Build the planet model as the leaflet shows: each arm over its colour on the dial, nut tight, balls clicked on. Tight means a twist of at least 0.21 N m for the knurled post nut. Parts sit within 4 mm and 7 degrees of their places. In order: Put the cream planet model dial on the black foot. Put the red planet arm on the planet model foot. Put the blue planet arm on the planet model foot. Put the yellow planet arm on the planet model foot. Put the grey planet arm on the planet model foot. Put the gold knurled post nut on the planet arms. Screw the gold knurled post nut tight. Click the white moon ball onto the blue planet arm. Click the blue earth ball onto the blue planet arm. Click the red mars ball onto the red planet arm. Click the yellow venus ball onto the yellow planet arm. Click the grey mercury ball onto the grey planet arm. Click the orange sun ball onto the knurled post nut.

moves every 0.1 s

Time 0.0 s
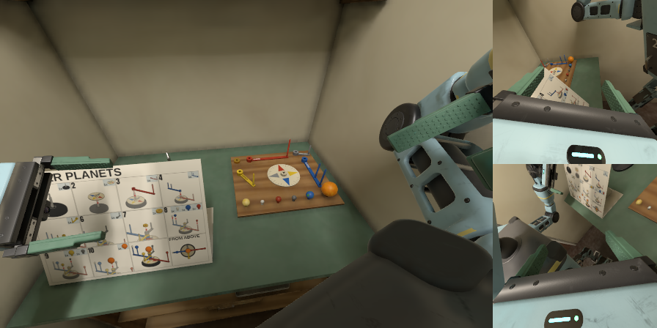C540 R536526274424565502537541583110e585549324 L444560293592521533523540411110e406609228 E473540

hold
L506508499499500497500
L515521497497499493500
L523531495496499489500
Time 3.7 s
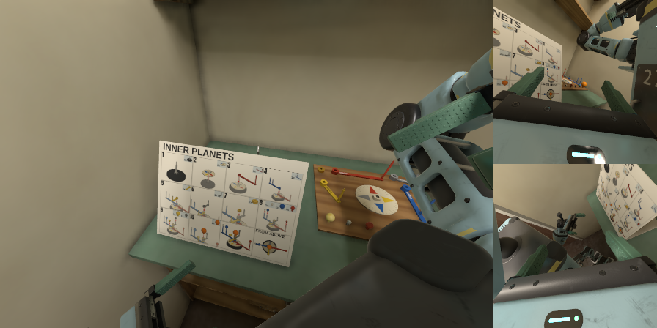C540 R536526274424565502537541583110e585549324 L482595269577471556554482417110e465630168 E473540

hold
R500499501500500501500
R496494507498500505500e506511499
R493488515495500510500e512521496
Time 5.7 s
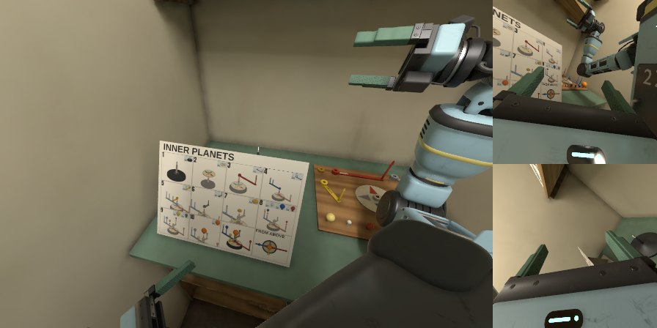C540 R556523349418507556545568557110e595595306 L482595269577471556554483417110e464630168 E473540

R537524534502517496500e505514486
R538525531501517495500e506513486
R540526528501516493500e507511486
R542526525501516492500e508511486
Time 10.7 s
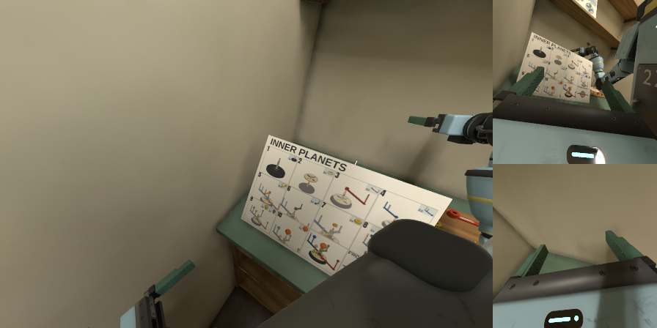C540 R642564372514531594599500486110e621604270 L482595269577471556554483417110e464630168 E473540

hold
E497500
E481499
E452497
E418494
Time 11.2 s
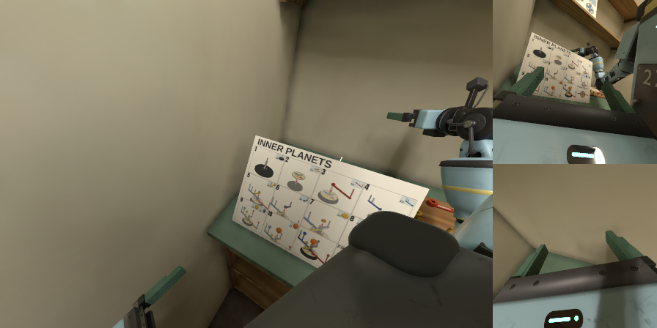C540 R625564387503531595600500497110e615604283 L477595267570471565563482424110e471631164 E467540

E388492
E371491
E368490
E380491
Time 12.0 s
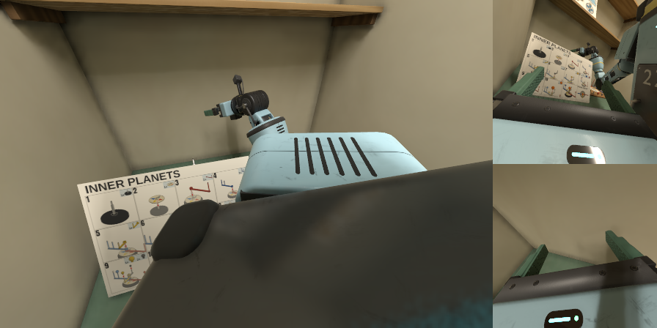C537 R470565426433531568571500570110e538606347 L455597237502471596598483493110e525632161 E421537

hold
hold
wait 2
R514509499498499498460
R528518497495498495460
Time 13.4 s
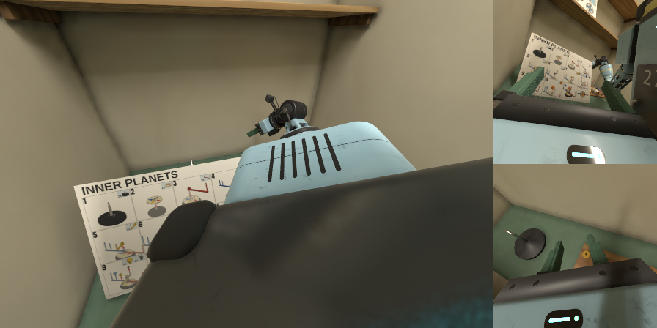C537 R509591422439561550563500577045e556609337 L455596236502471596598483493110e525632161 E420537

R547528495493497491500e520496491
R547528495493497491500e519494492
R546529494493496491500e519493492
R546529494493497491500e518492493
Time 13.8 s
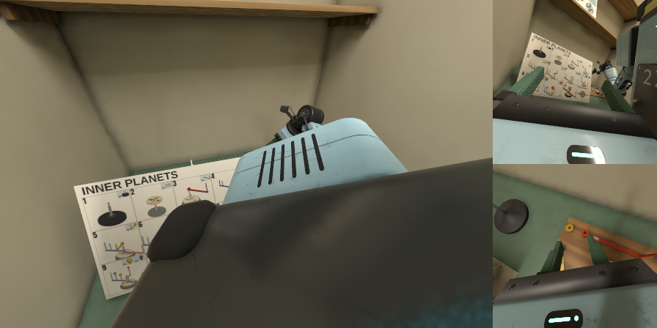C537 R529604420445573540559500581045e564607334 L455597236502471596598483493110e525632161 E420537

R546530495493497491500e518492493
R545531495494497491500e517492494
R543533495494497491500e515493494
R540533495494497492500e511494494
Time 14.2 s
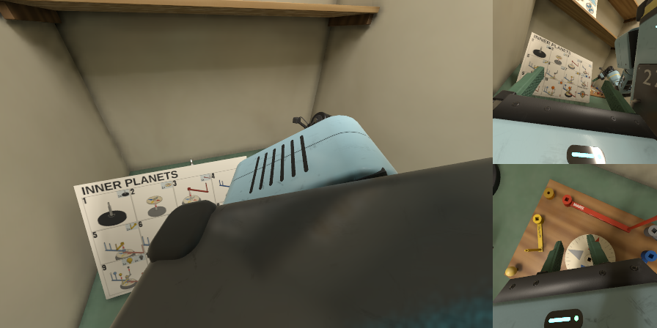C537 R549618418454584530555500583045e572603331 L455596236501471596598482493110e525632161 E420537

R529530496496498494500
R517526497498499496500
R508516499
hold
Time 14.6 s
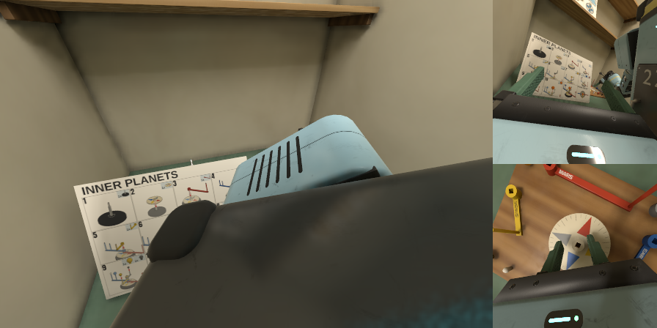C537 R557629417459587526553500585045e574603329 L455597236501471596598483493110e525632161 E420537

hold
hold
hold
hold
Re507494498
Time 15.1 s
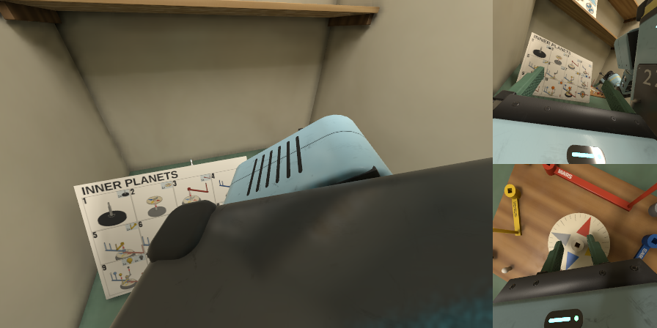C537 R557629417459587526553500585045e574603329 L455597236501471596598483493110e525632161 E420537

Re515487496
R501500500e519483495
Re518482496
R501499500e517481496
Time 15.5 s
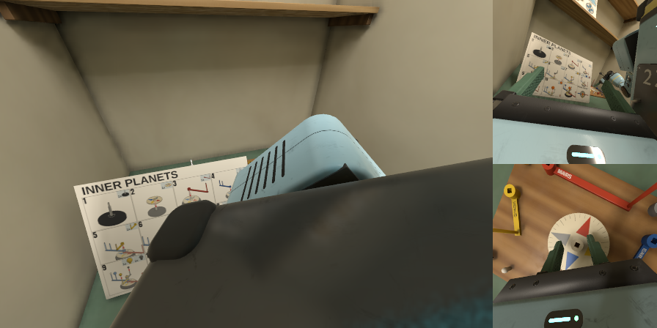C537 R557629417459587526553500585045e581596327 L455597236501471596598483493110e525632161 E420537

Re516480497
R501500500e512484498
Re506492498
hold
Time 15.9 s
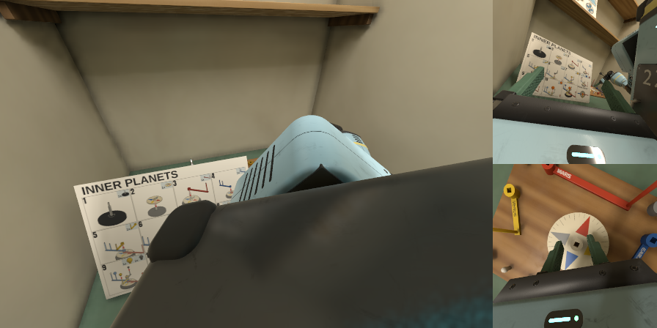C537 R557629417459587526553500585045e586589326 L455596236501471596598482493110e525632161 E420537

hold
R499506500
R499513500
R500515501
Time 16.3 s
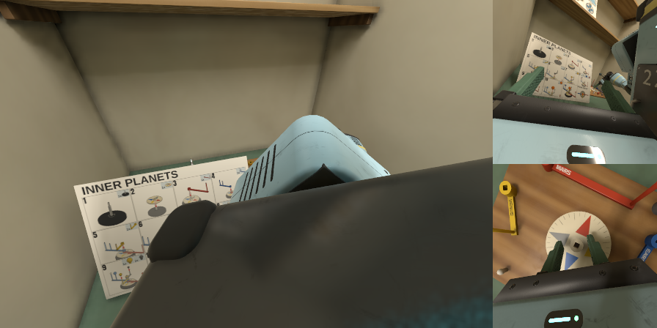C537 R557632417459587526553500585045e585590326 L455596236501471596598483493110e525632161 E420537

R500513501
R500507500
hold
hold
R500500500500500499460
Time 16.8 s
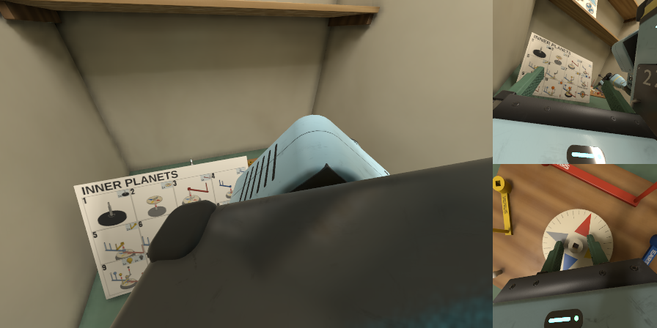C537 R557635418459587526553500585045e585591326 L455596236501471596598483493110e525632161 E420537

R500500500500500499460
R499500500500500500460
hold
R500500500
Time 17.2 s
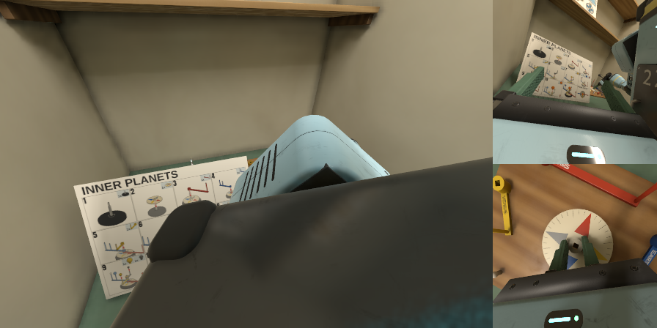C537 R557635418459588526553500585026e585591326 L455596236501471596598483493110e525632161 E420537

hold
R500493500
R500480501
R498465501501501500500
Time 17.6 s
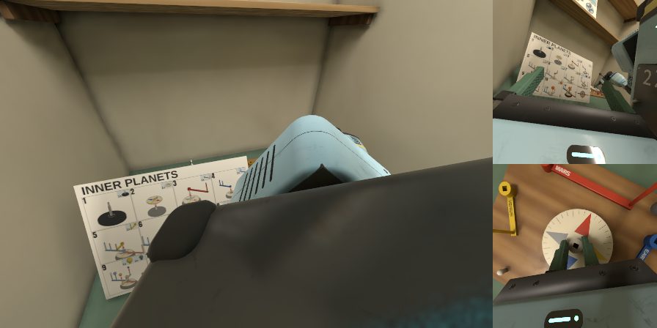C537 R557629418459588526554500584026e586590326 L455596236501471596598483493110e525632161 E420537

R495454500501502500500e507485502
R489450499500504500500e505485504
R480452499500508500500e504486504
R471459498500511500500e502489505
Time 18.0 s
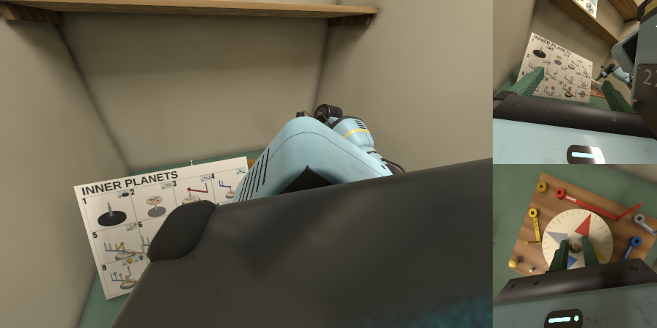C537 R550609417462588530561499579026e588583328 L455597236501471596598483493110e525632161 E420537

R463466496500514500500e498493508
R456474495500516500500
R454481495501518500500
R453488494501518500500
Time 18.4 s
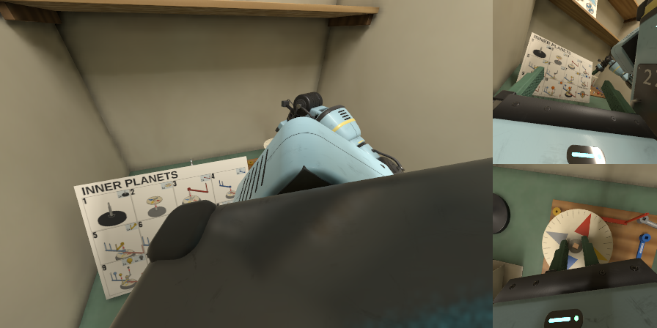C537 R532599414471588539579499562026e586581332 L455597236501471596598483493110e525632161 E420537

R453493494500518501500
R452496494500518501500
R453498494501518500500
R453499493501519500500
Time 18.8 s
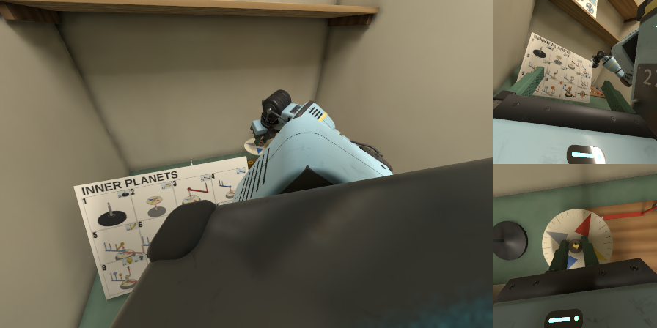C537 R511597411482587545592499538026e580578341 L455597236501471596598482493110e525632161 E420537

R453499493500519500500
R453500493500518500500
R453500493501518500500
R454499493501518500500
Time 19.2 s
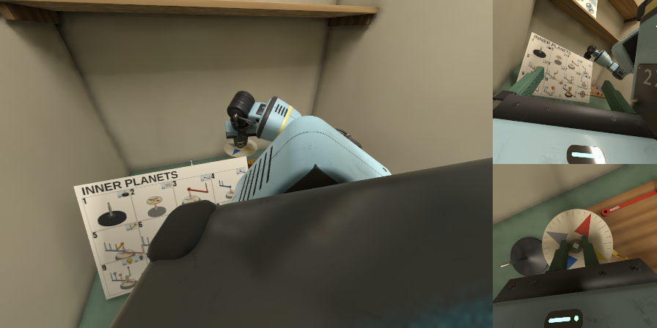C537 R490597408495587548599499511026e565573354 L455597236501471596598483493110e525632161 E420537

R454499492500518501500
R453499492500519501500
R453500492501519500500
R453500492501518500500
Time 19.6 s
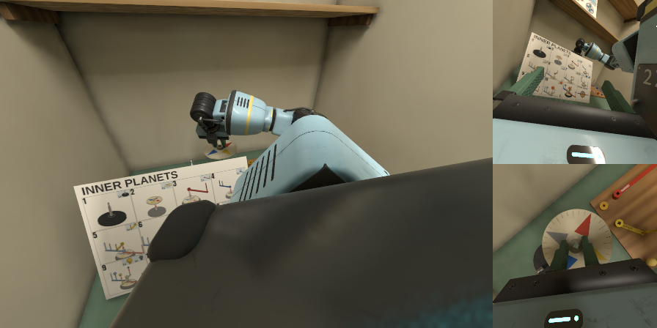C537 R470597404509587548599499483026e544561366 L455597236501471596598483493110e525632161 E420537

R454500492501518501500
R454500492500518501500
R453502491500518501500e438470500
R458504492501516501500e444480496
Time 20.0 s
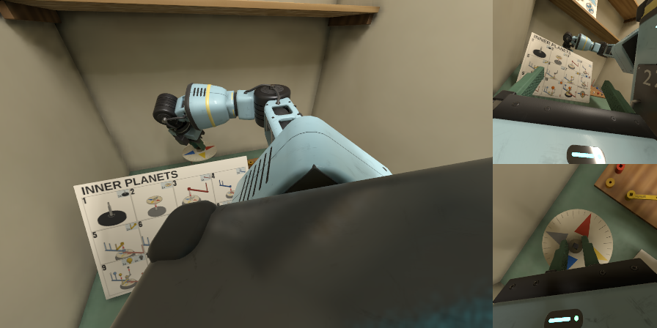C537 R450598400521587544590499457026e519545368 L455596236501471596598482493110e525632161 E420537

R468508494501512500500e456490494
R480506496500507501500
R493504498
R499500500
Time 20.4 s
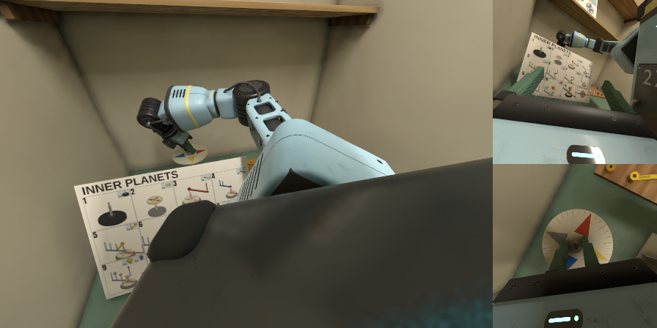C537 R443601399525588542586500449026e505543366 L455597236501471596598482493110e525632161 E420537

hold
hold
hold
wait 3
R502499494500501500500
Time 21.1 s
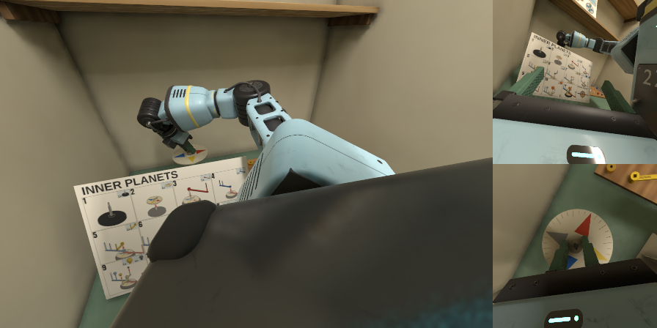C537 R443601399524588542586500449026e505543366 L455597236501471596598483493110e525632161 E420537

R504498489
R504499492
R502500497
hold
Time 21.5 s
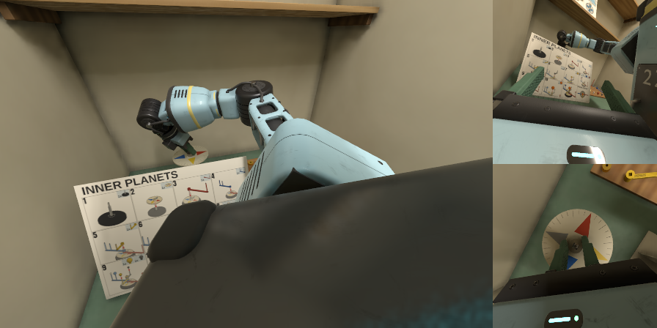C537 R444600396525588541586500448026e507543367 L455597236501471596598483493110e525632161 E420537

R500500500500500499500
hold
hold
R498505500
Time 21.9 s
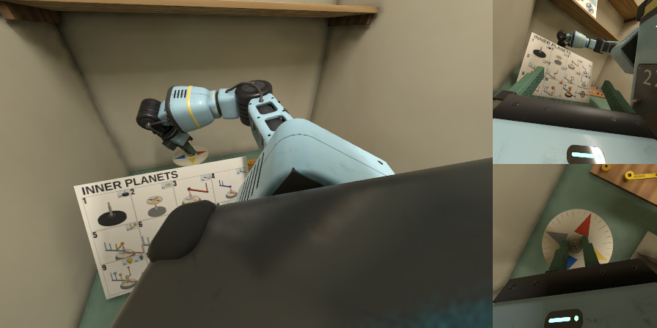C537 R444600396526587541586499448026e507543366 L455597236501471596598483493110e525632161 E420537

R496511501
R497513501
R499512500500500501500
R500515500
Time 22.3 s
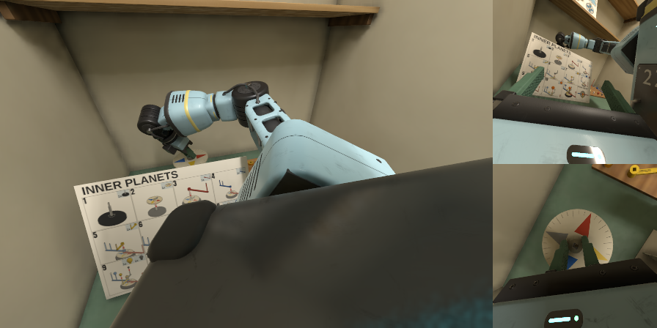C537 R443605396525587541586500448026e505543366 L455597236501471596598482493110e525632161 E420537

R501520500
R500524500
R500527500
R501532500
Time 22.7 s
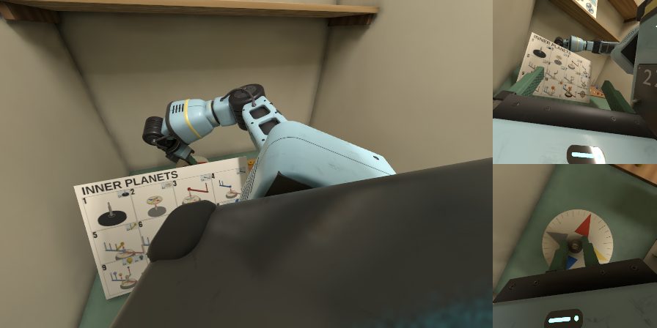C537 R443616396525588541585500448026e503546366 L455597236501471596598483493110e525632161 E420537

R500534500
R500532500e489504497
R501526500501499500500e488501497
R501514501e492499498
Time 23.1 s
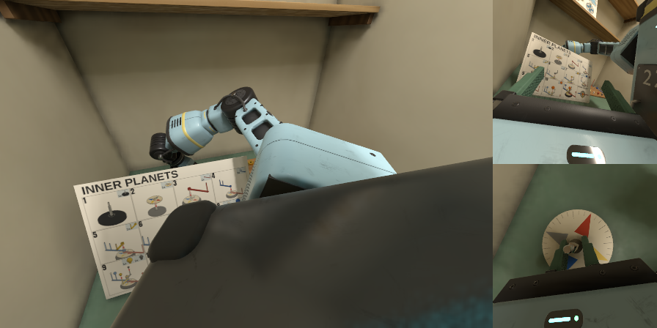C537 R443629396525587542586500448026e499547365 L455596236501471596598482493110e525632161 E420537

R501504500500500500500
R501500500
hold
hold
R500502501
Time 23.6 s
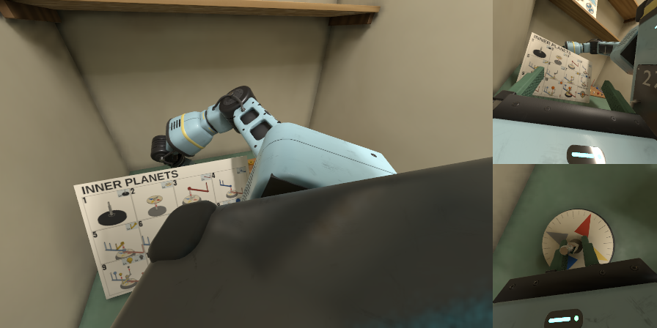C537 R443630396525588541586500448026e498547365 L455596236501471596598483493110e525632161 E420537

R500503501
hold
R501502500
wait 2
R501501500
R501500500500500499519
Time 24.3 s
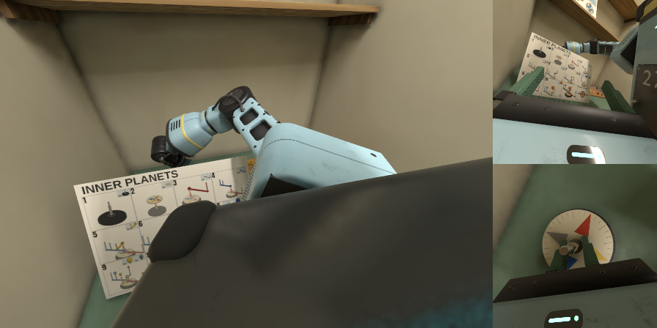C537 R443630396525588542586501448026e498547365 L455596236501471596598482493110e525632161 E420537

hold
R500500500
hold
R499497499
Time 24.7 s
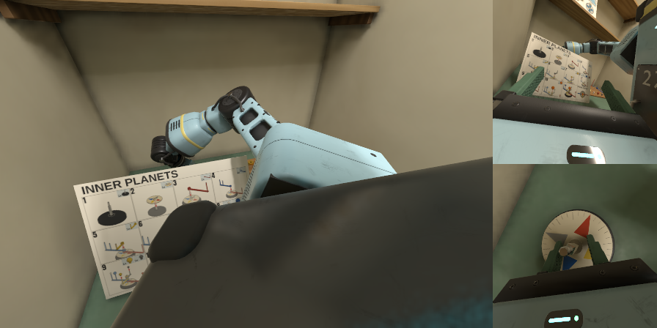C537 R443630396525587542586500448045e497547364 L455596236501471596598483493110e525632161 E420537

R497483497
R496467494
R495455492
R497450493500498500500
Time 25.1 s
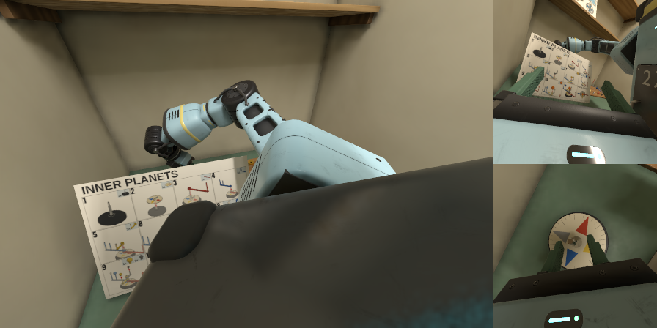C537 R442618394525587542586500449045e500542365 L455596236502471596598483493110e525632161 E420537

R505451498500493500500
R514457504501488499500e533498507
R521469510501484498500
R524481514502482498500
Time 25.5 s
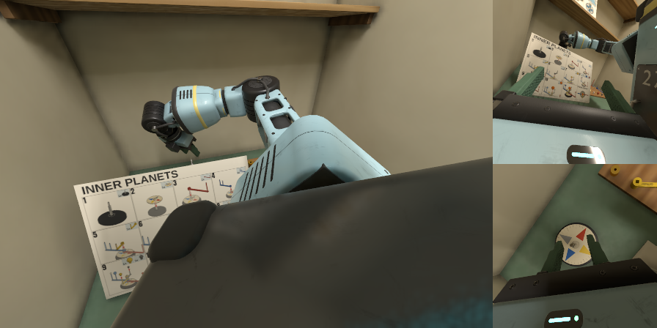C537 R447599395518587547593500464045e514541367 L455596236502471596598483493110e525632161 E420537

R525489516502481499500
R526493516502481499500
R526496516502482499500
R526498516502482499500e542537494
